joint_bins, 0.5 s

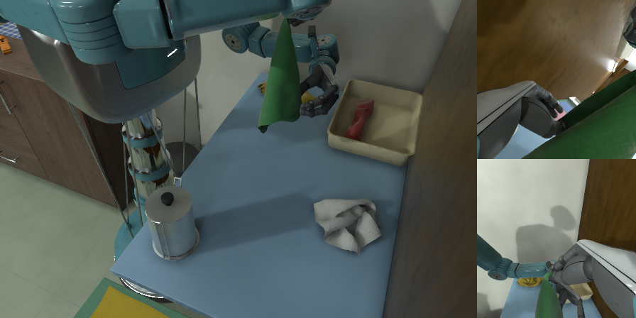R joints 94 5 -84 58 142 -67 -20, 427 121 1282, -59 29 -75, 26 95 16, 0, tips 13 46 124, 22 50 126, 4 48 126. L joints 16 17 -2 88 93 -66 11, 472 116 1098, -20 -96 -18, -98 21 0, 17, tips 15 -31 124, 21 -62 125, 4 -63 125. Torso joints 460. Base. Camera 791 -495 1582, -45 55 -70, 77 63 0

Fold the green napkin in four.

128 128 128 128 128 128 128 0 128 128 128 128 128 128 128 128 128 124 129 129 133 128 128 129 3 128 122 128 128 134 128 128 135 128 128 128 128 128
